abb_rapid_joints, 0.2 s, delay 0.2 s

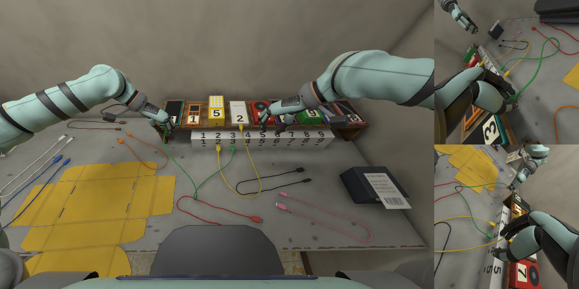R joints 89 84 -76 124 125 -56 0, 410 -161 218, 1 0 -100, 34 94 0, 27, tips 12 19 105, 20 59 106, 5 59 105. L joints 66 68 -56 100 138 -79 -31, 460 183 147, -1 -1 -100, 6 100 -1, 8, tips 13 -28 104, 20 -48 105, 5 -48 105. Torso joints 268. Base. Head 0 48. Camera 122 0 536, 59 0 -81, 0 -100 0
T_ROB_R: MoveAbsJ [89.5,83.9,-75.7,123.9,125.1,-55.6,-0.2], vmax, fine, tool0;
T_ROB_R: g_MoveTo 26.6;
T_ROB_R: Set_thumb [12.5,19.5,104.6];
T_ROB_R: Set_index [19.6,58.7,105.8];
T_ROB_R: Set_middle [5.4,58.7,105.1];
T_ROB_L: MoveAbsJ [66.4,67.5,-56.3,100.2,137.8,-79.1,-31.4], vmax, fine, tool0;
T_ROB_L: g_MoveTo 8.0;
T_ROB_L: Set_thumb [12.7,-27.7,104.1];
T_ROB_L: Set_index [19.5,-48.4,105.2];
T_ROB_L: Set_middle [4.6,-48.3,105.0];
Set_torso [267.9];
Set_base [0.0,0.0,0.0];
Set_head [-0.1,48.1];

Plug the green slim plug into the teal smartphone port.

T_ROB_R: MoveAbsJ [89.5,83.9,-75.7,124.1,125.1,-55.5,-0.1], vmax, fine, tool0;
T_ROB_R: Set_thumb [12.8,19.7,104.6];
T_ROB_L: MoveAbsJ [66.7,62.7,-56.8,91.5,138.6,-82.8,-36.9], vmax, fine, tool0;
T_ROB_L: g_MoveTo 0.0;
T_ROB_L: Set_thumb [14.1,-42.8,99.1];
T_ROB_L: Set_index [18.1,-40.3,102.2];
T_ROB_L: Set_middle [4.4,-41.3,102.0];
